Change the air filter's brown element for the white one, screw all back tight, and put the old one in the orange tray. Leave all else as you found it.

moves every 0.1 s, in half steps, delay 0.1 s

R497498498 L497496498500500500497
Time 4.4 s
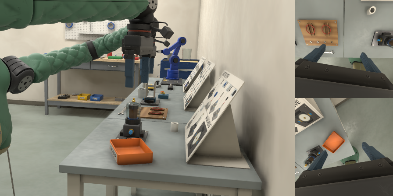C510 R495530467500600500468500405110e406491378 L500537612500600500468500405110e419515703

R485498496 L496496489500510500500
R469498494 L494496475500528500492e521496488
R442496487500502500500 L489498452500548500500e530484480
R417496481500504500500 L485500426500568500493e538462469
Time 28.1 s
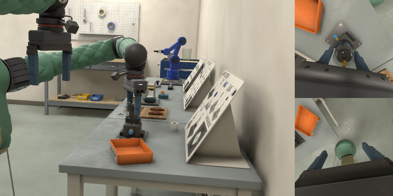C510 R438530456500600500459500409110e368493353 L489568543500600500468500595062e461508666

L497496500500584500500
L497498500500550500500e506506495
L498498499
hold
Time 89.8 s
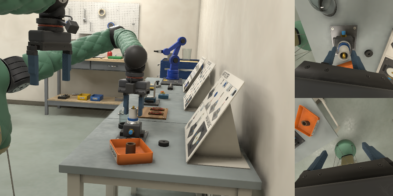C510 R438530456500600500459500409110e368492353 L489569543500600500594500465046e458495664

hold
hold
hold
L497498500
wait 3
L498482499
L498466499
L497446500
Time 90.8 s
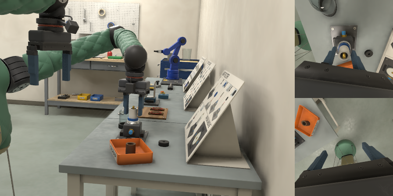C510 R438530456500600500459500409110e368492353 L489568543500600500594500465046e457495664

L500436497500500500506e496478492
L517444488500502500500e505474476
L536464475500502500511
L559490461501502498500
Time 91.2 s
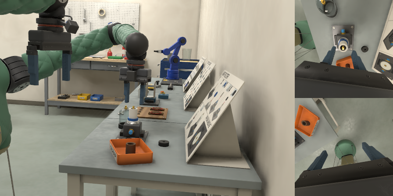C510 R438529456500600500459500409110e368493353 L491557542500600500593500464052e456490663

L573512452501502498505
L574534451500502500500e550506430
L569548454500504500500e549512432
L559560461e544522441
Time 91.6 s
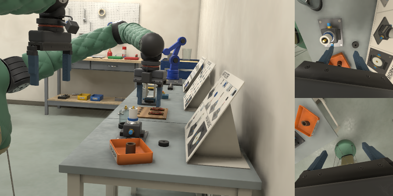C510 R439530455500600500459500409110e368493353 L506559533499600500593501463062e464489651

L548568469500502497500e541530448
L534566478498502499500e534532461
L522562487498504499500e528530469
L512552494
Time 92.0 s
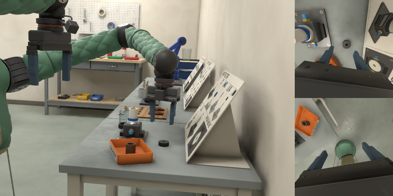C510 R438530456500600500459500409110e368492353 L517573526499600500592501461062e471494641

L505542496
L501526498498502499500
L498516499
L497506500
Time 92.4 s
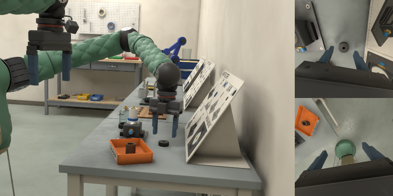C510 R438530456500600500459500409110e368492353 L519583524500600500591500459062e474498639

hold
hold
L497506500501500498496
L497516500501500498492
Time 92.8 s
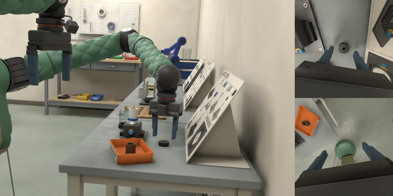C510 R438530455500600500459500409110e368492353 L519584524500600500591500459062e474499639

L497524500
L498524499
L498518499
L499510502e508506486
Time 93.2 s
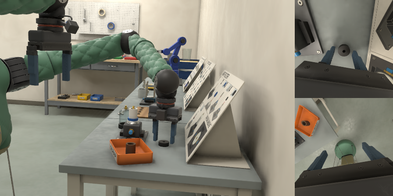C510 R438530455500600500459500409110e368492353 L519589524500600500591500459054e475501639

hold
hold
L497498500
L497498500500500500460
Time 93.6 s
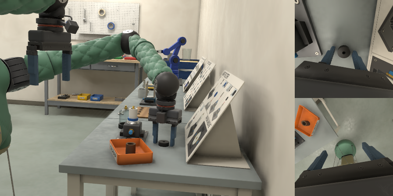C510 R438530456500600500459500409110e368492353 L519591524501600500591500459054e475501638

L497498500500500500460
L500496500500500500460
L500496500500500500460
L497498500500500500490
L497498500500500500490
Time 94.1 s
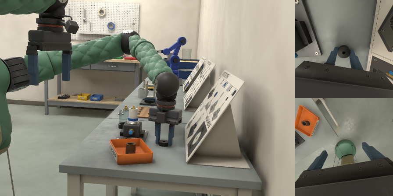C510 R438530456500600500459500409110e368492353 L519591524500600500591500459037e475501638

L499496502500500500490
hold
hold
L497498500
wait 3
L498482499
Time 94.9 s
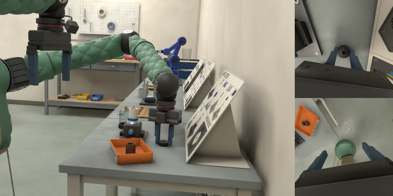C510 R438530456500600500459500409110e368492353 L519591524500600500591500459036e475501638

L497464500
L492440504500498500500
L486422509500496500500e488474506
L474412515500494500500e479466514
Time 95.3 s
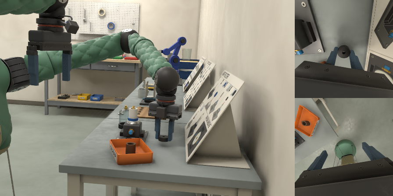C510 R438530455500600500459500409110e368492353 L518584525500600500591500459036e474499640

L460412523500492500500e475470524
L448416533500490500500e469474534
L441428539502490501500e469480542
L434440541502492501500e469486542
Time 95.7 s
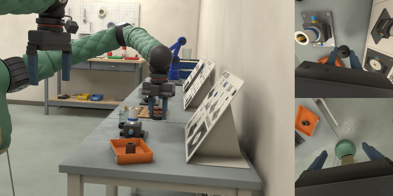C510 R438530455500600500459500409110e368493353 L510566530501600500594499465036e467491647

L433450543500492503500e468490543
L436464539499490502500
L444478535500490500500
L455496526502490501500
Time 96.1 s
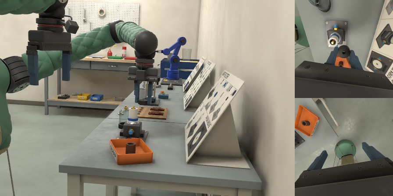C510 R438530456500600500459500409110e368493353 L497555538500600500596499471036e458488659

L466506519502490501500
L479512512
L491512506500496500500
hold
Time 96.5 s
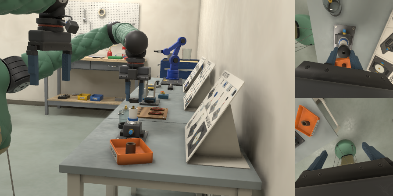C510 R438530456500600500459500409110e368493353 L490557543500600500597500477036e455490664

hold
hold
L497506498
L498514499e508500489
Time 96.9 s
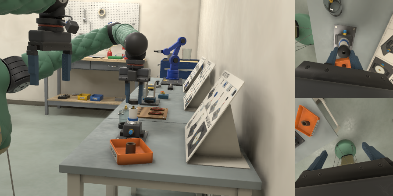C510 R438530456500600500459500409110e368493353 L489558543500600500598500479036e455491664

L497516500
L497510500
L497504500
hold
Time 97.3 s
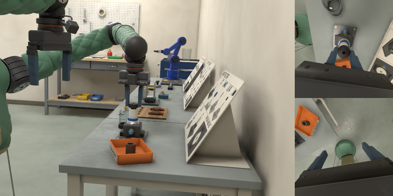C510 R438530456500600500459500409110e368493353 L489561543500600500598500479036e455491664

hold
L497500500500516500500
L497500500500536500500
L497500500500558500500
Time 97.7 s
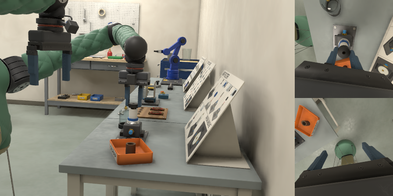C510 R438530456500600500459500409110e368493353 L489561543500600500596500471036e456491664

L497500500500574500500e512516494
L497500500500590500500
L497500500500602500500e514522495
L497500500500608500500
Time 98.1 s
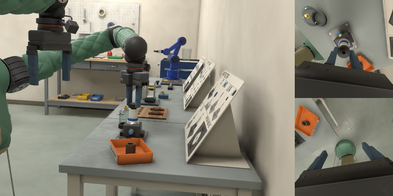C510 R438530456500600500459500409110e368493353 L489561543500600500563500422036e457495665

L498500499500608500500e513518492
L498500499500608500500
L498500499500606500500e512518494
L497500500500608500500
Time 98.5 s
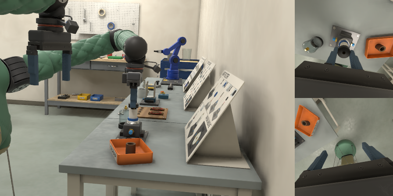C510 R438530456500600500459500409110e368493353 L489561543500600500487500401036e458499665

L497500500500608500500e512520494
L498500499500608500500
L498500499500608500500e512518494
L498500499500606500500
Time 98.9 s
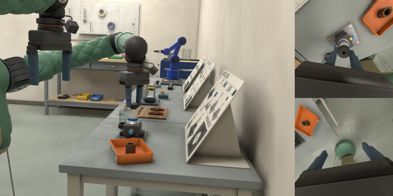C510 R438530456500600500459500409110e368493353 L489561543500600500420500441036e459503666

L498500499500610500500e510514493
L498500499500610500500
L498500499500606500500
L498498499500608500500e512520494
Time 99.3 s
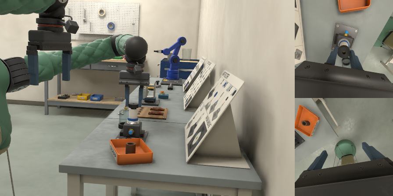C510 R438530456500600500459500409110e368493353 L489561543500600500402500518036e460506666

L498498499500608500500e509512494
L498498499500608500500
L498498499500608500500e510516493
L498498499500608500500
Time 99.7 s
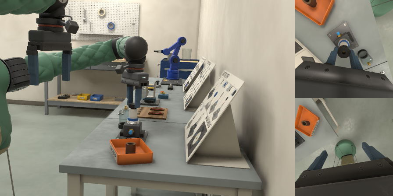C510 R438530456500600500459500409110e368493353 L489561543500600500445500584036e461509666

L498498499500606500500e509514494
L497498500500606500500
L497498500500602500500e508514496
L498498499500580500500
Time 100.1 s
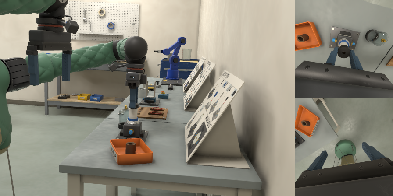C510 R438530456500600500459500409110e368493353 L489561543500600500522500597036e462512666

L498498499500552500500
L497498500500526500500
L497498500500508500500
hold
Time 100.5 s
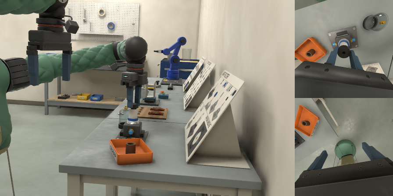C510 R438530456500600500459500409110e368493353 L489561543500600500554500584036e462514666

hold
L497498500500500500510
L497498500500500500509
hold
L498496499
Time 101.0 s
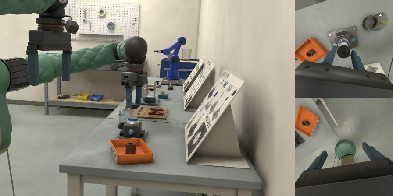C510 R438530456500600500459500409110e368493353 L489561543500600500554500584046e462514666

L498496499500486500500
L498496499500460500500e503492492
L497496500500432500500
L496494499500408500500e502488494
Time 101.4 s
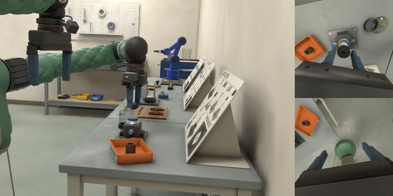C510 R438530456500600500459500409110e368493353 L490561543500600500542500591045e462513666

L497498498500396500500
L498498499501388498500e503488492
L498498499501390498500
L498496499500392500500e502486491
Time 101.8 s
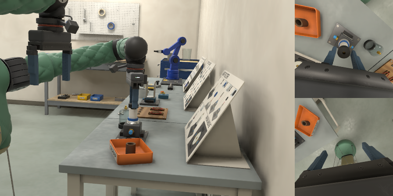C510 R438530456500600500459500409110e368493353 L489561543500600500467500595045e461510666

L497496500500390500500
L497494500500390500500e502486491
L498498499500388500500
L498496499500392500500e502484491
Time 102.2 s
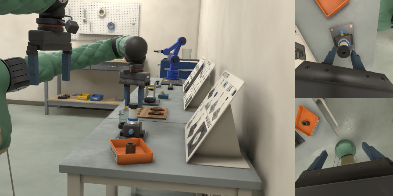C510 R438529456500600500459500409110e368493353 L489561543500600500408500540045e460507666

L497498500500392500500
L497496500501388498500e502484491
L497498500500388500500
L497496498500390500500e502484491
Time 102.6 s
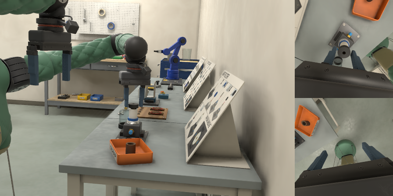C510 R438530456500600500459500409110e368493353 L490561543500600500409500459045e460504666

L498496499500388500500
L498496499500390500500e500482490
L497498500500388500500
L497496500500390500500e500482490
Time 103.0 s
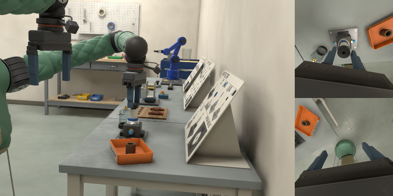C510 R438530456500600500459500409110e368493353 L489561543500600500469500405045e458500665

L497498500500390500500
L498496499501388498500e500478490
L498498499500388500500
L498494499498392499500e500484490
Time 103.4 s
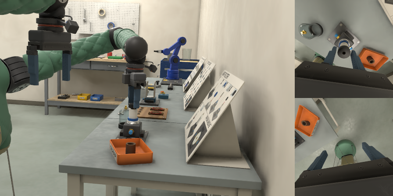C510 R438530456500600500459500409110e368493353 L489561543500600500550500413045e457496665

L497496500500402500500
L497496500501418498500e501482488
L498498499501446498500
L497496498500476500500
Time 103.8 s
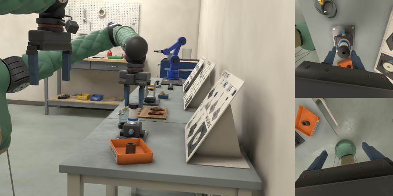C510 R438530456500600500459500409110e368493353 L490561543500600500595500468045e456492664

L497498500
hold
L497498500500500500460
L497496500500500500460
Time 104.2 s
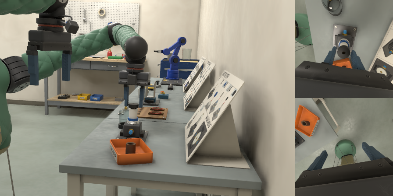C510 R438530456500600500459500409110e368493353 L490561543500600500598500479045e456491664

L498496499500500500460
L498496499500500500490
L498496499500516500490
L498496499500540500490
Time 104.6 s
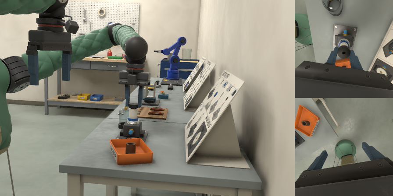C510 R438530456500600500459500409110e368493353 L489561543500600500598500479036e456491664

L498496499500568500500e510510493
L498496499500594500500
L498496499500606500500e512520497
L498496499500610500500
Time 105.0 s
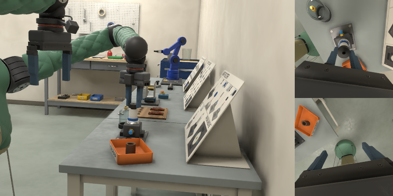C510 R438530456500600500459500409110e368493353 L489561543500600500577500436036e457494664

L498496499500612500500e512520497
L498496499500608500500
L497496500500608500500e512522497
L497496500500610500500e511518496
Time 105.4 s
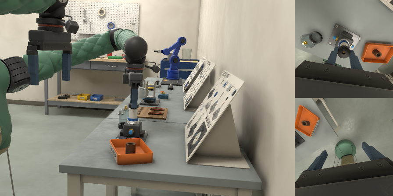C510 R438529456500600500459500409110e368493353 L489561543500600500505500400036e458498665

L497496500500610500500
L497496500500610500500e512520494
L497496500500610500500
L497496500500612500500e510516493
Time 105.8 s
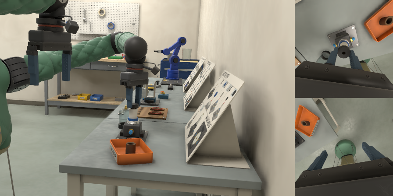C510 R438530456500600500459500409110e368493353 L489561543500600500430500429036e459502666

L497496500500610500500
L497496500500608500500e510516493
L497496500502612501500
L497496500502608501500e512514491
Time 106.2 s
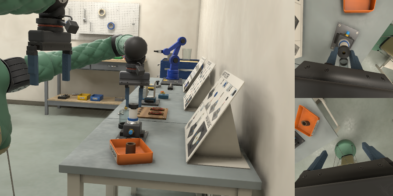C510 R438530456500600500459500409110e368493353 L489561543500600500400500505036e460506666

L497496500500612500500
L497496500500612500500e509514494
L497496500500612500500
L497496500500612500500e509514494
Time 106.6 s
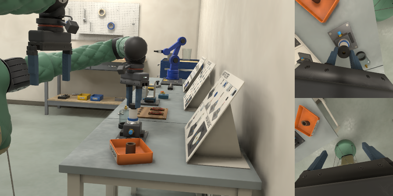C510 R438530456500600500459500409110e368493353 L489561543500600500436500577036e461509666

L498496499502610501500
L498496499500612500500e511514488
L498496499500600500500
L497496500501580498500
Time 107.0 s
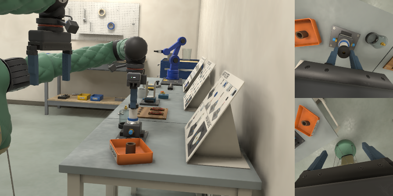C510 R438530456500600500459500409110e368493353 L489561543500600500515500599036e462512666

L498496499500554500500e508506493
L498496499500524500500
hold
hold
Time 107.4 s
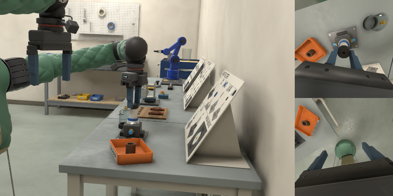C510 R438529456500600500459500409110e368492353 L489561543500600500554500584036e462513666

hold
L498496499500500500510
hold
hold
hold
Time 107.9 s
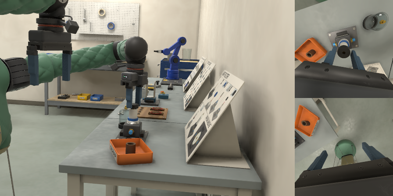C510 R438530456500600500459500409110e368492353 L490561543500600500554500584046e462513666

L497496500501484498500
L497498500500460500500
L497498500500432500500e502492494
L497496500500408500500
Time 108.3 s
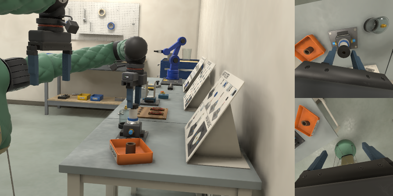C510 R438530456500600500459500409110e368492353 L489561543500600500542500591046e462513666

L497496498500394500500
L498498499500392500500e502488494
L498496499501388498500
L497496500501390498500e502486491
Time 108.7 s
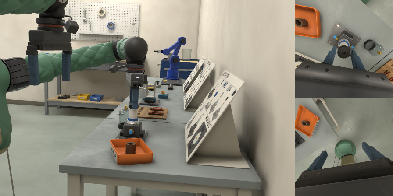C510 R438530456500600500459500409110e368493353 L489562543500600500468500595046e461510666

L497498500500392500500
L498496499500392500500e503486490
L498496499500390500500
L498496499500390500500e502484491
